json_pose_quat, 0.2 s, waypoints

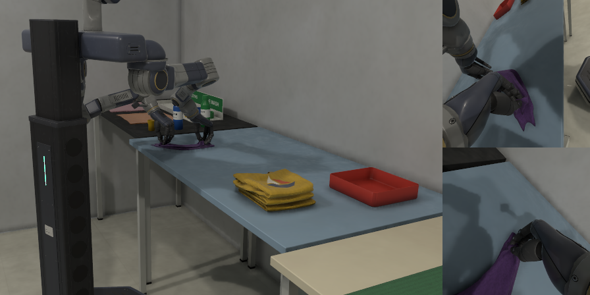R 621 35 24, 0 0 -100, 95 -31 0, 0, tips 15 43 124, 23 55 126, 4 53 125, -13 53 122, -29 55 110. L 498 154 23, 0 0 -100, -27 96 0, 0, tips 14 -41 124, 21 -53 126, 4 -53 124, -13 -52 122, -29 -55 110. Base. Camera -1016 -1417 564, 75 61 -25, 64 -77 2
{"right": {"position": [0.621, 0.035, 0.024], "rotation": [0.001, 0.809, 0.587, -0.002], "gripper": 0.000, "thumb": [0.015, 0.043, 0.124], "index": [0.023, 0.055, 0.126], "middle": [0.004, 0.053, 0.125], "ring": [-0.013, 0.053, 0.122], "little": [-0.029, 0.055, 0.110]}, "left": {"position": [0.498, 0.154, 0.023], "rotation": [0.001, 0.135, -0.991, -0.002], "gripper": 0.000, "thumb": [0.014, -0.041, 0.124], "index": [0.021, -0.053, 0.126], "middle": [0.004, -0.053, 0.124], "ring": [-0.013, -0.052, 0.122], "little": [-0.029, -0.055, 0.110]}, "base": [0.000, 0.000, 0.000]}

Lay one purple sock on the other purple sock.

{"right": {"position": [0.623, 0.034, 0.023], "gripper": 0.033, "thumb": [0.015, 0.019, 0.124], "index": [0.021, 0.073, 0.126], "middle": [0.004, 0.070, 0.125], "ring": [-0.013, 0.069, 0.122], "little": [-0.029, 0.072, 0.110]}, "left": {"position": [0.497, 0.156, 0.022], "gripper": 0.035, "thumb": [0.015, -0.019, 0.124], "index": [0.021, -0.074, 0.125], "middle": [0.004, -0.071, 0.125], "ring": [-0.012, -0.069, 0.122], "little": [-0.029, -0.074, 0.110]}}
